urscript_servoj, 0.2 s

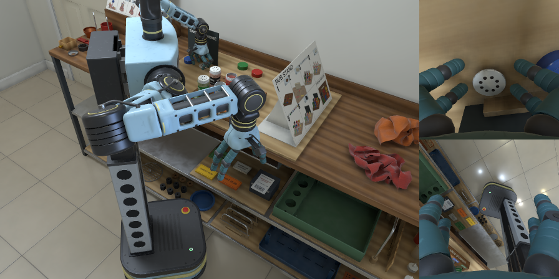R joints 63 129 -46 134 -62 93 -6, 241 -420 314, 0 0 -100, -95 -31 0, 112, tips 19 -66 131, 19 66 131, -19 66 131, -19 -66 131. L joints 71 100 -105 91 -86 56 113, 291 586 26, 0 0 -100, -55 83 0, 57, tips 19 37 119, 19 -37 119, -19 -37 119, -19 36 119. Torso joints 785. Base. Camera 46 -1021 966, 14 73 -67, 99 -17 2
servoj([1.0940, 2.2545, -0.7969, 2.3403, -1.0869, 1.6305, -0.1017]) # right
rq_move(0) # right
set_thumb([0.019, -0.066, 0.131]) # right
set_index([0.019, 0.066, 0.131]) # right
set_middle([-0.019, 0.066, 0.131]) # right
set_ring([-0.019, -0.066, 0.131]) # right
servoj([1.2388, 1.7520, -1.8306, 1.5885, -1.5073, 0.9831, 1.9648]) # left
rq_move(124) # left
set_thumb([0.019, 0.037, 0.119]) # left
set_index([0.019, -0.037, 0.119]) # left
set_middle([-0.019, -0.037, 0.119]) # left
set_ring([-0.019, 0.036, 0.119]) # left
set_torso([0.785])
set_base([0.000, 0.000, 0.0000])

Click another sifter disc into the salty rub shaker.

servoj([1.2210, 1.7241, -1.8523, 1.5679, -1.5091, 0.9469, 1.9743]) # left
set_ring([-0.019, 0.037, 0.119]) # left
set_base([0.000, 0.000, -0.0003])
